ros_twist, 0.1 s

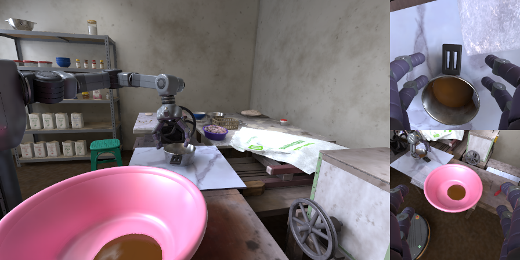R 558 -187 1214, 24 78 -58, 96 -27 4, 151, tips 22 -87 176, 22 87 176, -22 87 176, -22 -87 176. L 471 534 852, 18 -7 -98, -84 -53 -12, 100, tips 22 59 176, 22 -60 176, -22 -60 176, -22 60 176. Camera 1009 -94 1136, -54 80 -26, 83 56 3

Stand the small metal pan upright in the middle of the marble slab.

right_twist: {linear: {x: 0.000, y: 0.000, z: 0.000}, angular: {x: 0.00, y: 0.00, z: 0.00}}
right_gripper: {position: 0.151}
right_thumb: {thumb_x: 0.000, thumb_y: 0.000, thumb_z: 0.000}
right_index: {index_x: 0.000, index_y: 0.000, index_z: 0.000}
right_middle: {middle_x: 0.000, middle_y: 0.000, middle_z: 0.000}
right_ring: {ring_x: 0.000, ring_y: 0.000, ring_z: 0.000}
left_twist: {linear: {x: -0.113, y: -0.083, z: 0.149}, angular: {x: 0.58, y: -0.36, z: 0.13}}
left_gripper: {position: 0.100}
left_thumb: {thumb_x: 0.000, thumb_y: 0.000, thumb_z: 0.000}
left_index: {index_x: 0.000, index_y: 0.000, index_z: 0.000}
left_middle: {middle_x: 0.000, middle_y: 0.000, middle_z: 0.000}
left_ring: {ring_x: 0.000, ring_y: 0.000, ring_z: 0.000}
